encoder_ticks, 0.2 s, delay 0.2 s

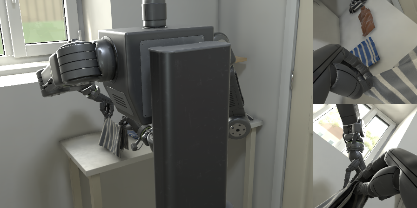R joints -2 30 -52 105 -103 -50 118, 453 -76 951, 91 16 -37, 37 7 93, 0, tips 14 32 106, 20 43 106, 7 45 108, -11 38 103, -24 40 92. L joints 71 4 -86 47 103 -52 -51, 591 -71 948, 0 0 -100, -14 99 0, 0, tips 12 -37 102, 17 -47 105, 3 -46 104, -11 -43 103, -24 -45 92. Torso joints 825. Base. Camera -728 484 1420, 82 -50 -29, -53 -85 -3
2030,2387,1457,3237,871,1484,3391,0,14,32,106,20,43,106,7,45,108,-11,38,103,-24,40,92,2861,2094,1067,2580,3221,1454,1471,0,12,-37,102,17,-47,105,3,-46,104,-11,-43,103,-24,-45,92,825,0,0,2048

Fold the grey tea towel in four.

2023,2429,1467,3239,875,1481,3430,0,15,61,94,16,30,100,4,32,102,-11,38,103,-24,40,92,2852,2027,1075,2498,3214,1457,1454,0,15,-50,96,17,-37,101,3,-43,103,-11,-44,102,-23,-45,92,825,0,0,2048
